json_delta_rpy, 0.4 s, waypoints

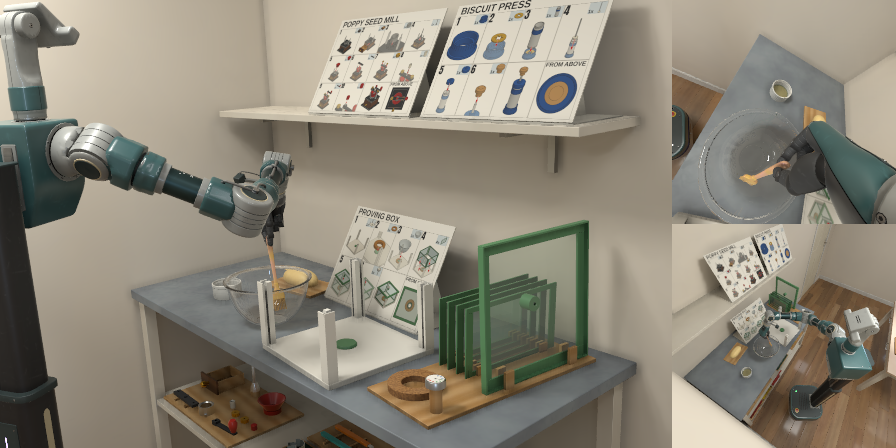R 521 -323 233, -23 -17 -96, 67 68 -28, 0, tips 16 37 124, 16 53 125, 7 45 63, -10 43 56, -22 41 51. Base. Camera -1130 -1194 710, 90 37 -23, 36 -93 -5

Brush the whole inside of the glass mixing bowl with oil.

{"arm": {"position": {"x": -15.8, "y": -15.6, "z": -9.5}, "rotation": {"roll": 8.1, "pitch": -7.6, "yaw": 1.0}, "thumb": {"thumb_x": 1.3, "thumb_y": 12.1, "thumb_z": -3.8}, "index": {"index_x": 1.4, "index_y": -9.5, "index_z": -3.6}, "middle": {"middle_x": -0.1, "middle_y": -1.1, "middle_z": 1.3}, "ring": {"ring_x": -0.3, "ring_y": -0.6, "ring_z": 0.1}, "little": {"little_x": 0.7, "little_y": -0.9, "little_z": 0.7}}, "base": {"forward": 0.1, "left": 0.1, "turn_left": 0.0}}
